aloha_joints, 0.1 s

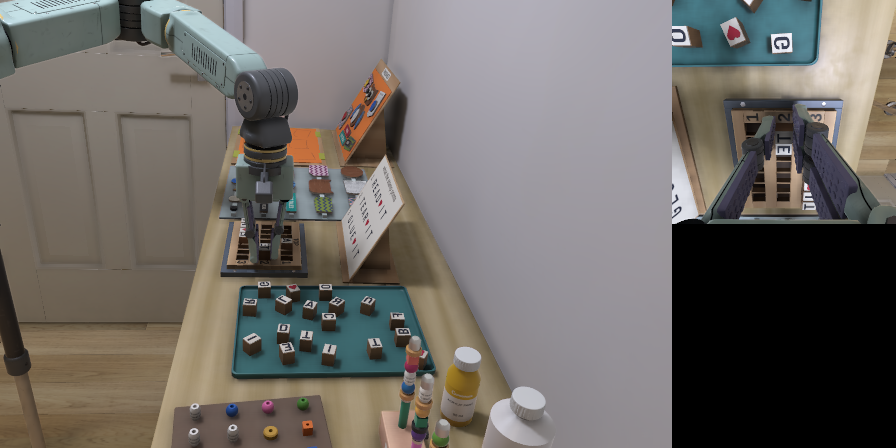R joints -84 98 100 116 87 78 36, 618 194 45, 0 0 -100, -93 -37 0, 18. Torso joints 610. Base. Camera 942 -554 493, -24 86 -44, 95 30 6
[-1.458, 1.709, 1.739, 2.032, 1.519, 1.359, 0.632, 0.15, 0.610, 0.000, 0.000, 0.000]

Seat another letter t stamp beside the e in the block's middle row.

[-1.457, 1.706, 1.744, 2.031, 1.522, 1.356, 0.632, 0.08, 0.610, 0.000, 0.000, 0.000]
